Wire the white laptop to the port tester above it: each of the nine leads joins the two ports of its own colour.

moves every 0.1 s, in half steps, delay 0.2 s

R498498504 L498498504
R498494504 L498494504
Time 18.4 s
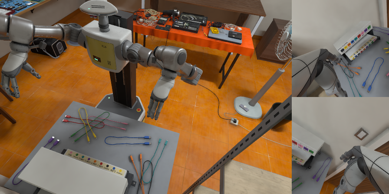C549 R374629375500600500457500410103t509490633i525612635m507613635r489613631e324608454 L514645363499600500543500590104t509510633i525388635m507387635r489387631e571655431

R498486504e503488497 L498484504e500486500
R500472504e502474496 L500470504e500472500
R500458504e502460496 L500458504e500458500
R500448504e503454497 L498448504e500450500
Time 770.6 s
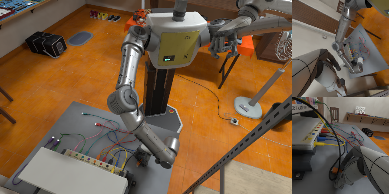C549 R498728328474590465424503564001t518538622i519564623m507547573r489543565e478626356 L575590382508585449600496509015t516471622i518428623m507453580r489457572e677568429

R525482538t501513495i502487494m500500497r500501497 L448590461550448505500
R544486567t501509497i500491496m500501497 L440608453557440504500e426516407
R557486588500496500500t501510496i499490495r500502499 L442614449562436504500e424526410
R555474600499480502500t501513495i502488494 L442618449561434506500
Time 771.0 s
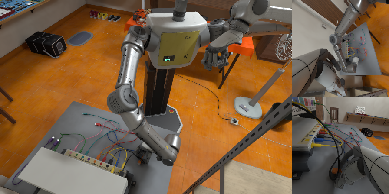C549 R501726332474590464424504564001t518539622i522564623m507547569r489545561e479624355 L568603377516595475595493531015t516471622i518428623m507453580r489457572e668569416

R539456602499464502500t501515494i502486493 L444620450561434506500
R516440591502448501500t502517493i503484492 L446622451561434506500
R493434574504438502500t502519492i504482490 L446624451561434506500
R477440560502436505500t502521491i503480489 L448618454557442504500
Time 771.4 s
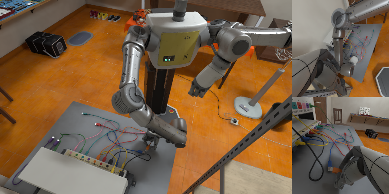C549 R511721350479589460416504553002t518538622i519564623m507548567r489547560e484621355 L556627368513596526573473563015t516471622i518428623m507453580r489457572e653576399

R473452549501440507500t502520491i502480489 L465580471537464501500
R482470529500462504500t502520491 L485534489513486500500
R494486513501484503500t502520492 Le495500498
Rt502520492
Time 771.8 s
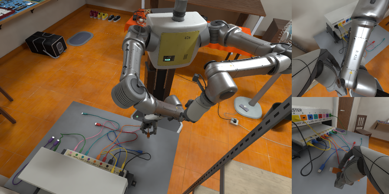C549 R509709363496590456401502512001t518539622i521564623m507548567r489547560e485609354 L546649360494578563547447570015t516471622i518428623m507453580r489457572e641591388

Rt502516494i502485492
Rt501510497i500490496r500500499
Rt501509497i500491496
L499500502
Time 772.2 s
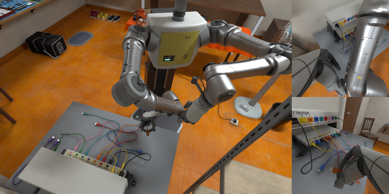C549 R508708364499590456400501505002t518538622i520564623m507548567r489547560e486608354 L545649360493578563546447571015t516471622i518428623m507453580r489457572e641591387

hold
hold
L499498502
hold
hold
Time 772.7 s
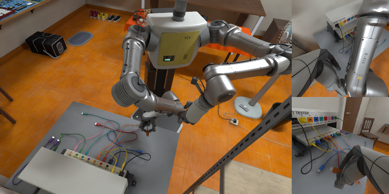C549 R508708364498590456400501505002t518538622i518565624m507548567r489547559e486608354 L545649360493578563546447571015t516471622i518428623m507453580r489457572e641591387

R494494508499488502500
R486490516500476504500e509484500
R478486523499464506500
R475484526499456506500t502512496i502488495r500500501 L499502502502498501500
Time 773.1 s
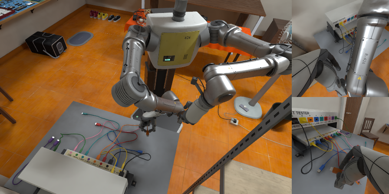C549 R508708364499590456400500502002t518538622i518565624m507548567r489547559e486608354 L545649359493578563546447571015t516471622i518428623m507453580r489457572e640591387

R473482530497452507500t502514494i503486493 L491518496509494500500
R474484528497454507500t502516493i503485492 L478542486521488498500
R478488523498462505500t502518493i503483491 L462574474536478494500
R484490517498472504500t502520492i503481490 L446602464549468494500
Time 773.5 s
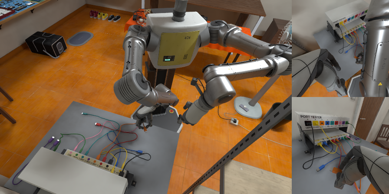C549 R503705369509590456404496473002t518538622i519565624m507548567r489547560e489604354 L544651359492576565545445570015t516471622i518428623m507453580r489457572e639592387

R490494508498486504500t503521491i504480489 L435620468556464493500
Rt503519492i503482490 L430626481559462492500e382606479
R501498503t502513495i499486493 L425624501559462492500
Rt502509497i500490496r500500499 L421618519557462491500
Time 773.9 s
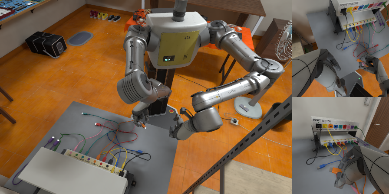C549 R500703373516589458412493453001t518539622i522564624m507548567r489547560e491604354 L534669353480552583530423556015t516471622i518428623m507453580r489457572e623609380

L421608538554462492500
L426590547549466494500
L445564543537474495500
L465540533524484496500
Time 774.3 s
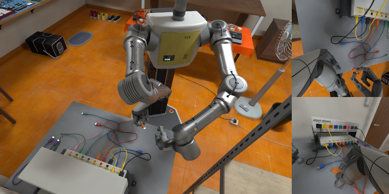C549 R500703373515589457412493454002t518538622i518565624m507548567r489547559e492605354 L517692356459516590514404524015t516471622i518428623m507453580r489457572e599631380

L485516518510492498500
L496504509503496499500
hold
hold
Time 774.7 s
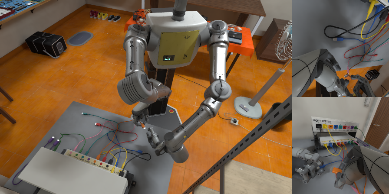C549 R500703373515589457412493454002t518538622i518565624m507548567r489547559e492605354 L507701362448499585509401505015t516471622i518428623m507453580r489457572e590642384

hold
hold
L505496504
R503498503
L505496504
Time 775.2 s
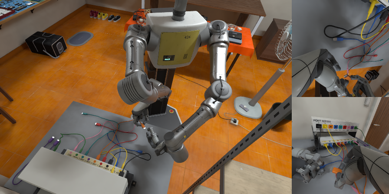C549 R500703373515589457412493454002t518538622i518565624m507548567r489547559e491605354 L507701362447500585509401505015t516471622i518428623m507453580r489457572e591642384

hold
hold
hold
L482500520503508503500t500497500i500503500
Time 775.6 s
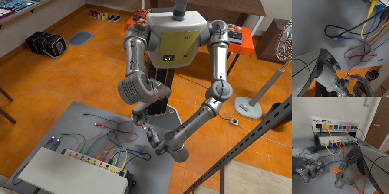C549 R500703373515589457412493454002t518538622i518565624m507548567r489547559e492605354 L508701362447500585509401505015t516471622i518428623m507453580r489457572e592642384

L465504537506514507500t501496500i501505500
L464504545506512507500t501496500
L479498537i500503499r500500499e491504500
L490496526t501491498i501509497m500500497r500500497
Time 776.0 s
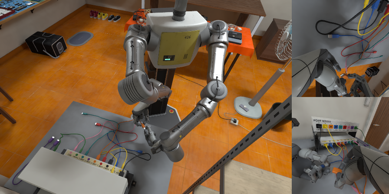C549 R500703373515589458412493454002t518538623i518565624m507548567r489547559e492605354 L503702366452496588512401502010t517468622i518431623m507453580r489457572e586643385

L496496518t500499500i500501500m499500500r500500499
Lt500494499i501505499m500500499r500500499
Lt499503501i499496502m500500502r500500502
hold
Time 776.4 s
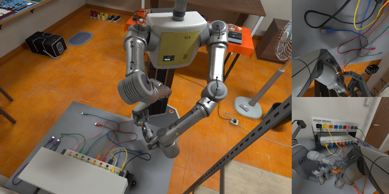C549 R500703373515589458412493454002t518538622i518565624m507548567r489547559e492605354 L501702371453495588513401501003t518463621i519436622m507453579r489457570e587643385

Li499495502r500500501
Li500499500
hold
hold
L505498502i500501500
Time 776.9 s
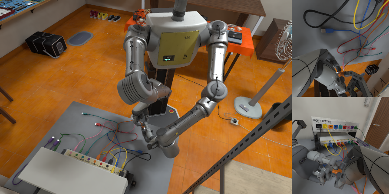C549 R500703373515589458412493454002t518538623i518565624m507548567r489547559e492605354 L501702371453495588513401501007t517465622i518432624m507453580r489457571e587643385

L508500502
L507500503
L505498504
hold
hold
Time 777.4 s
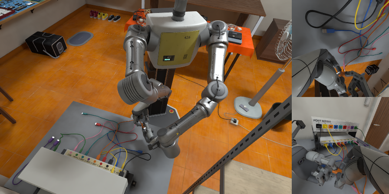C549 R500703373515589458412493454002t518538623i518565624m507548567r489547559e492605354 L501702371453495588513401501006t517465622i518433624m507453580r489457571e588644385

Lt500499500i500502500
Lt501496500i501505500
hold
Lt501496500i501505500
Lt501496501i499500500
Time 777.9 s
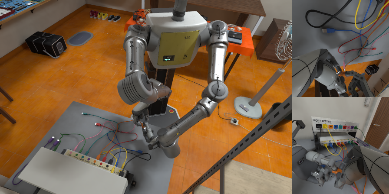C549 R500703373515589457412493454002t518538623i518565624m507548567r489547559e492605354 L502702371453495588513401501004t517464622i519435624m507453580r489457571e588644385

Lt500496500
Lt500498499i500504498
Lt500496498i502510496m500500497r500500497
Lt500492496i502513494
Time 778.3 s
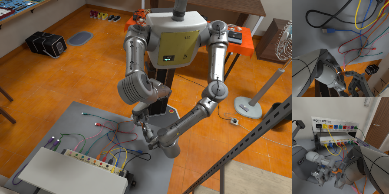C549 R500703373515589457412493454002t518538623i518565624m507548567r489547559e492605354 L502702371453495588513401501000t518460623i518436624m507453580r489457571e588644385

Lt500491496m500500496r500500497
Lt500490496i502511495m500500497r500500497
Rt502511496i502488494r500500501 Lt500490497m500500497r500500497
Rt502514495i503486493 Lt500491497m500500497r500500497
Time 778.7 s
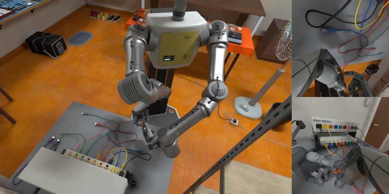C549 R500703373515589457412493454002t518538622i518565624m507548567r489547559e492605354 L501702371453495588513401501000t518459622i519439624m507453577r489457568e588644385

Rt502512495i503487493 Lt500491497m500500497r500499497
Rt502509496i502490495 Lt500491496m500500497r500499497
Lt500491496m500500497r500499497
Rt502509497 Lt500491496m500500497
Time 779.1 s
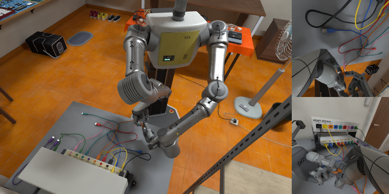C549 R500703373515589458412493454002t518538622i519565624m507548567r489547560e492605354 L501702371453495588513401501000t518459622i519439624m507453573r489456564e588644385

Lt500491497m500499497r500499498
Lt500491497
Rt501507498i501493497 Lt500491497r500498499
Rt500502499i500497499 Lt500491496
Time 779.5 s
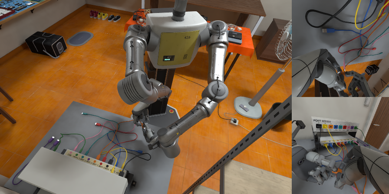C549 R500703373515589458412493454002t518538622i519565623m507548567r489547560e492605354 L501702371453495588513401501000t518459622i519439624m507452568r489455561e588644385

Rt500499500i500501500 Lt500491496
Lt500491496
Lt500491497
Rt500499500i500501500 Lt500491497
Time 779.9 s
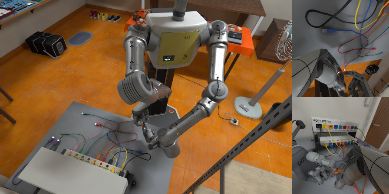C549 R500703373515589458412493454004t517536622i519566624m507548567r489547560e492605354 L501702371453495588513401501000t518459622i519439624m507452568r489453560e588644385

Rt500497500i500503500 Lt500491497
Rt499493500i499507500m500499504r500499503 Lt500491496
Ri499505500m500499506r500499505 Lt500491496
Ri499502500m499500507r500499506 Lt499491497
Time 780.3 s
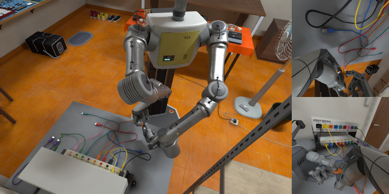C549 R500703373515589458412493454008t517534622i519568624m507548567r489547560e492605354 L501702371453495588513401501000t518459622i519439624m507452568r489453560e588644385

Rt500499500m499500507r500499506 Lt499491497
Rm500500506r500499505 Lt499491497
Rr500498504 Lt499491497
R499492506500508500500m500500502 L503496503495500496500t499491497
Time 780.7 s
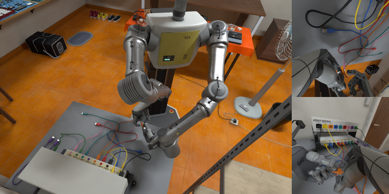C549 R500703373515589458412493454014t516529622i518572624m506547577r489545568e492605354 L502702371453495588513401501000t518459622i519439624m507452568r489453560e588644385

R497488512500514500500 L503496503493500492500t499491497
R498490510m500500501 Lt499491497
R501496507500504500500 Lt499491497
Lt499491497
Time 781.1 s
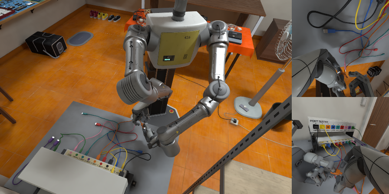C549 R500701374512589457409493459014t516530622i518572624m507547579r489543571e491604354 L502702371453499588509401504000t518459622i519439624m507452568r489453560e589642384

Lt499490497
R502498501 Lt499490497
Rt499497503i499505504 Lt499490496
Rt497487510i498517511 Lt499491496
Rt494472512i498531511 Lt499491496
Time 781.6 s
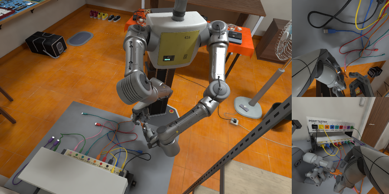C549 R500701374512589457409493460014t516530622i518572624m507547580r489543571e491605354 L502702371453499588509401504000t518459622i519439624m507452568r489453560e589642384

Rt494468507i500532505 Lt499491497
Rt496475500 Lt499491497
Lt499491497
Lt499491496
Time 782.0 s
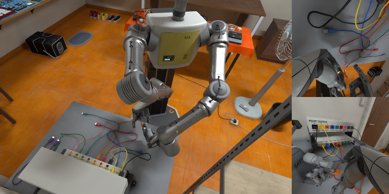C549 R500701374512589457409493460057t511503635i515604636m507547580r489543571e491604354 L502702371453499588509401504000t518459622i519439624m507452568r489453560e589642384

Ri500501500 Lt499491496
Lt499491497
Lt499491497
Rt500502500i500499500 Lt499490497
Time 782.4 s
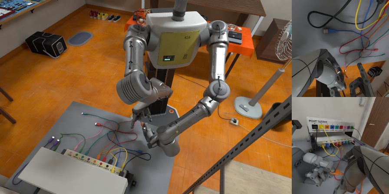C549 R500701374512589457409493460073t509490633i516612634m507547580r489543571e491604354 L502702371453499588509401504000t518459621i519439624m507452568r489453560e589642384

Rt501506500i500496501 Lt498490497
Rt501508500i500493501 Lt498490497
R502498501t501509500i500491501 Lt498490496
Rt502510500i500490500 Lt498490496
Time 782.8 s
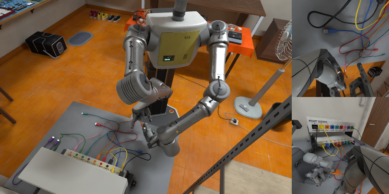C549 R500701374512589457409493460069t509493633i516610635m507547580r489543571e491604354 L502702371453499588509401504000t518459622i519439624m507452568r489453560e589642384

Rt502510501i500490500 Lt498491496
Rt502510501i500490500 Lt498491496
Rt502511500i500490500 Lt498491497
Rt502510500i500490500 Lt498490497
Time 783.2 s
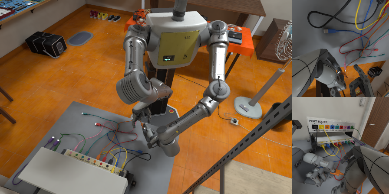C549 R500701373512589457409493460050t511506634i516597635m507547580r489543571e490604354 L502702371453499588509401504000t518459622i519439624m507452568r489453560e589642384

Rt501509500i500490500 Lt498490497
Rt501508500i500490500 Lt498490496
Rt501507500i500489500 Lt498490496
Rt501507500i500495500 Lt498490496
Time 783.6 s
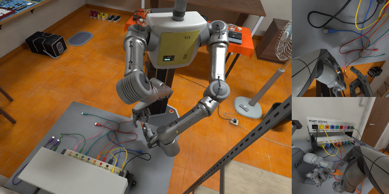C549 R500701373512589457409493460031t513518634i516584636m507547580r489543571e490604354 L502702371453499588509401504000t518459622i519439624m507452568r489453560e589642384

Rt501507500i500495500 Lt498491497
Rt501503500i500496500 Lt498491497
Ri500496499 Lt498490497
Ri500498500 Lt498490496
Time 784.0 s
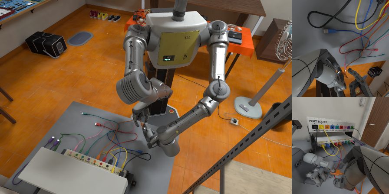C549 R500701373512589457409493460017t515527634i516575636m507547580r489543571e490604354 L502702371453499588509401504000t518459622i519439624m507452568r489453560e589642384

R500500504497496503500t501503500i500496500 Lt498490496
R500500504495496502500t501504500 Lt498490496
Rt501505500i500495500 Lt498491497
Rt500504500i500495500 Lt498491497
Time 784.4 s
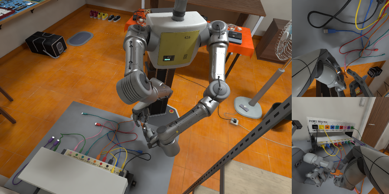C549 R499701373512589456409492459014t515529634i517571636m507547580r489543571e491605354 L502702371453499588509401504000t518459622i519439624m507452568r489453560e589642384

Rt500504500i500495500 Lt498490496
Rt501504500i501494500 Lt498490496
Rt500501500i500498500 Lt497490496
Rt501510497i502489496m500500498r500500499 Lt497491497
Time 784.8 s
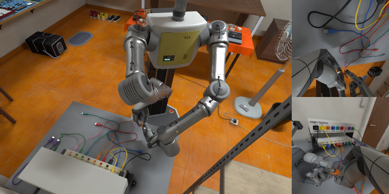C549 R499702374512588455410491458006t516534634i517565636m507547580r489543571e492606354 L502702371453499588509401504000t518459622i519439624m507452568r489453560e589642384

Rt502520493i504480492m500500496r500500497 Lt497491497
Rt503525490i505476489 Lt497490496
Rt502524491m500500497r500500497 Lt497490496
Rt503525490i505475489m500500497r500500497 Lt497490496
